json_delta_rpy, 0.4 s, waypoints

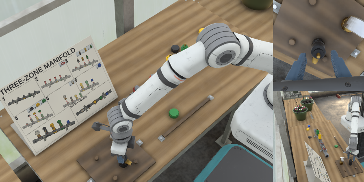R 392 533 90, 0 0 -100, 49 -87 0, 46. Base. Camera -48 947 1228, 41 -46 -79, -75 -67 0

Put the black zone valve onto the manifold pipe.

{"arm": {"position": {"x": -0.6, "y": 0.3, "z": -40.6}, "rotation": {"roll": 0.0, "pitch": 0.0, "yaw": -0.8}}, "base": {"forward": -0.2, "left": 0.0, "turn_left": 0.0}}
